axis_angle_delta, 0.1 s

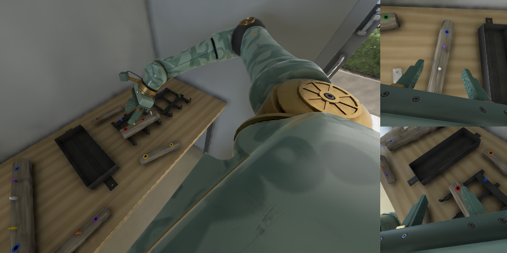R 522 -216 193, 34 61 -71, 87 -49 0, 66. L 649 242 173, 53 -15 -83, -27 -96 -1, 76. Base. Head -53 52. Camera 100 -60 601, 37 -49 -79, -80 -61 0

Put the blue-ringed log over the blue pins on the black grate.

right position: 0.0 0.0 0.0
left position: 0.0 0.1 -4.4; rotation: -0.92 0.40 0.06 0.4
base: 0.0 0.0 0.0
